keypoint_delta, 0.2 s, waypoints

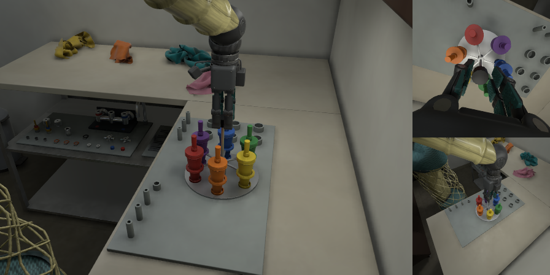R 43 434 797, 0 100 0, 16 0 99, 40. Camera 627, 0 53 85, 100 0 0

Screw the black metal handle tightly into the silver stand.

R501500499506499540493499461
